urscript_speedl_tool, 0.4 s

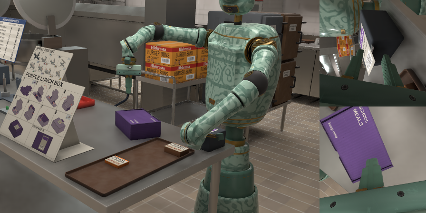R -129 417 1672, 2 96 -28, -97 -4 -23, 0. L 193 517 1398, 28 34 90, -29 92 -26, 36. Base. Camera 1498, 1 28 96, 100 -4 0

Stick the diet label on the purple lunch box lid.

speedl(in_tool([0.000, 0.000, 0.000, 0.00, 0.00, 0.00]), a=5) # right
rq_move(254) # right
speedl(in_tool([-0.067, 0.000, 0.053, 0.01, 0.00, 0.00]), a=5) # left
rq_move(223) # left
set_base([0.000, 0.000, 0.000])
